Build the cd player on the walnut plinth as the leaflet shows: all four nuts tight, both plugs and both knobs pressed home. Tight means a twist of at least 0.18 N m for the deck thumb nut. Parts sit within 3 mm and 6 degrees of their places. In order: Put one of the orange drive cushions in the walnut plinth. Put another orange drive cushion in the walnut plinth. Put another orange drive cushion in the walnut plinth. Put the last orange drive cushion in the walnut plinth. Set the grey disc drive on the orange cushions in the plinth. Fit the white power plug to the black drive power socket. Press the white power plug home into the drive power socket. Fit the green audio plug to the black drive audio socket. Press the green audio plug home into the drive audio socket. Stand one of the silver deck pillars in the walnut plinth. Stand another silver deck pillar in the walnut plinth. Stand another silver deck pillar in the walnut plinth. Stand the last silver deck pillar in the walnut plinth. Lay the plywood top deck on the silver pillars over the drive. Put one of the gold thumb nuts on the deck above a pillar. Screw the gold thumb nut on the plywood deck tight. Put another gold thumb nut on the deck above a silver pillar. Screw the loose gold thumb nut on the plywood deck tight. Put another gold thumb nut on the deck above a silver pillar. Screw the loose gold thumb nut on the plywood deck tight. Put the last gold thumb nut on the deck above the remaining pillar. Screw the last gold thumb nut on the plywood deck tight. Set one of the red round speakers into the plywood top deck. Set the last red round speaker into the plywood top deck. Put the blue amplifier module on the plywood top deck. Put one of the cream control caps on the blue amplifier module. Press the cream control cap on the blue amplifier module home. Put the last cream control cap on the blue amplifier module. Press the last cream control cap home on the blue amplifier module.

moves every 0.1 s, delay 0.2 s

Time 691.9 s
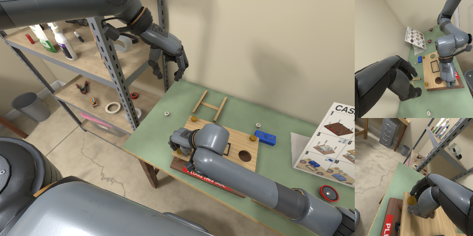C553 R501641318500600500428500569024t515526623i525568624m506566624r487540562e593606252 L492575346500600500400500498032t517478623i526429625m506429625r487460566e395526299

Ri500496500m500496500
Rt501500500i500501500m500499500
Rt501513497i500495498m500496498r500500499
Rt503525492i499490496m500491495r500500497
Rt504533487i499484494m500487493
Rt504530488r500500497
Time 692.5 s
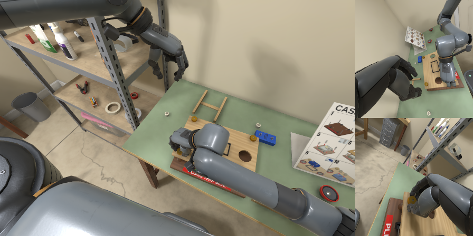C553 R501641318500600500428500569018t516528623i525564624m506561624r487540566e593606252 L492575346500600500400500498032t517478623i526429625m506429625r487460566e395526299

R499500500500510499500t504527490i499485495m500489495r500500497
R499500500500528499500t503520493i499489497m500492497r500500497
R499500500500542499500t504524491i499488496m500491496r500500497
R500500500501547499500t507527490i499487496m500488495r500500497
R500499499501537499500t509530488i499486495m500486494
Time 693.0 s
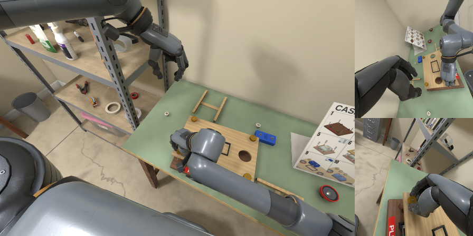C553 R501642318500600499449500586015t513530623i525563624m506561624r487540561e589610249 L492575346500600500400500498032t517478623i526429625m506429625r487460566e395526299

R499499499501518500500t511530488m500488494r500501498
Rt513529488i499485494r500501498
Rt514529488
R499499500500501499500
R499499500t514529488m500489495r500501499
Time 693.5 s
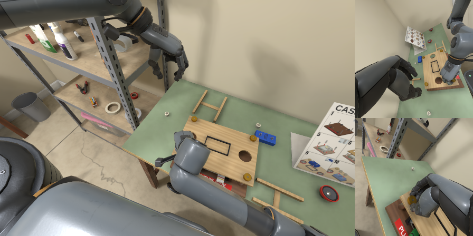C553 R501642318499600500488500599013t510531622i525563624m506559623r487541558e577617244 L492575346500600500400500498032t517478623i526429625m506429625r487460566e395526299

hold
Rt507516496i499492498m500494498 L499500500
Rt499500500i500499500m500500499r500499501
R499498500t499499500i500501500m500501500
Rt500499500i500502500m500501500
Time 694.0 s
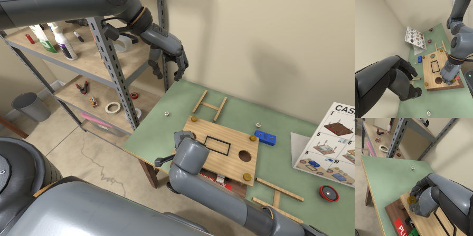C553 R501642318500600500488500599014t511531622i525564624m506559623r487542557e577617244 L492575346500600500400500498032t517478623i526429625m506429625r487460566e395526299

R502491500500501500500t501499500i500502500m500502500
R507479500500503500500t501498500i500503500m500503500
R520477501500506500500t503491500i501509500m500511500r500500503
R538486501500511500500t504486501i501515501m500516501r500499506
R550495502500515500500t505483501i502518501m500520501
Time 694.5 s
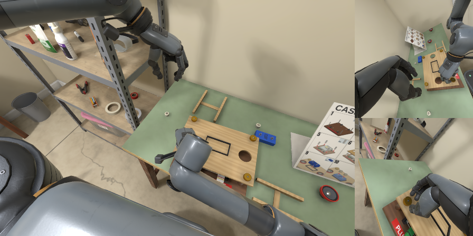C553 R504636318500600500492500600020t511528623i525567624m506563623r487541558e577617245 L492575346500600500400500498032t517478623i526429625m506429625r487460566e395526299

R554498501500516500500t504482501i502519501m500519501r500500505e520497481
R554498501500516499500t502485500i501514499m500516500r500500504e520495481
R553499501500516499500t501490500i501507499e517495481
R552500501499515499500i500501500 L500500500
R552500500500515500500i500499500
